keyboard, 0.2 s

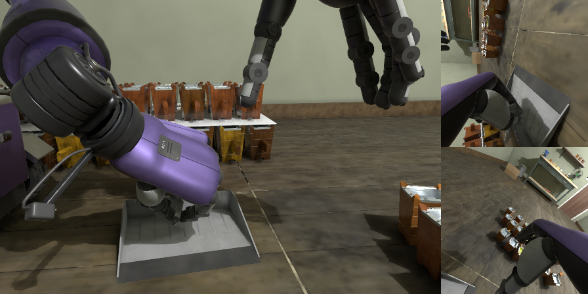R 140 38 466, 0 100 0, 99 0 11, 168, tips 26 -18 216, 37 182 218, 7 183 219, -22 184 213, -49 181 180. L -89 286 567, -16 73 66, -99 -14 -8, 0, tips 29 -68 216, 31 -94 217, 12 -79 111, -18 -75 99, -39 -72 90. Camera 333, 0 25 97, 100 1 0

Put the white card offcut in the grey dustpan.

L> z50 thumb 0 38 4 index -2 -39 3 middle -1 1 10 ring 0 3 8 little 1 4 11
